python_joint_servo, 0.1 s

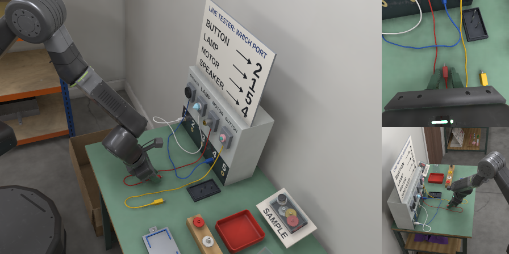R joints 66 60 73 41 24 -66, 328 -589 779, 43 -30 -85, -58 -81 0, 26. Torso joints 449. Base. Camera -249 -947 1635, 67 31 -67, 51 -85 13
arm.servo_j([1.160, 1.049, 1.283, 0.720, 0.419, -1.144])
arm.gripper.move(0.026)
torso.move(0.449)
base.move(0.000, 0.000, 0.000)

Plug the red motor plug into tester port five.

arm.gripper.move(0.000)
